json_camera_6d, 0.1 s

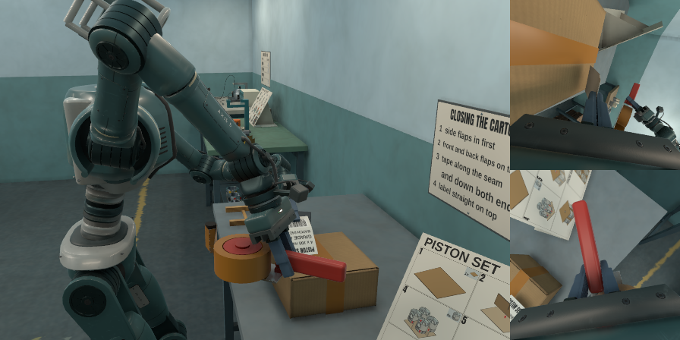R 66 180 827, 37 93 9, -43 25 -87, 22. L 109 133 1199, 19 69 -70, 10 -72 -69, 0. Base. Camera 667, -1 -96 -28
{"right": {"position": [0.066, 0.180, 0.827], "rotation": [0.824, -0.283, -0.490, -0.429, 0.253, -0.867], "gripper": 0.022}, "left": {"position": [0.109, 0.133, 1.199], "rotation": [0.977, -0.056, 0.205, 0.103, -0.720, -0.687], "gripper": 0.000}, "base": [0.000, 0.000, 0.000]}

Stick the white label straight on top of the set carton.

{"right": {"position": [0.065, 0.179, 0.827], "rotation": [0.828, -0.277, -0.488, -0.429, 0.250, -0.868], "gripper": 0.000}, "left": {"position": [0.109, 0.140, 1.201], "rotation": [0.977, -0.056, 0.207, 0.104, -0.720, -0.686], "gripper": 0.000}, "base": [0.000, 0.000, 0.000]}
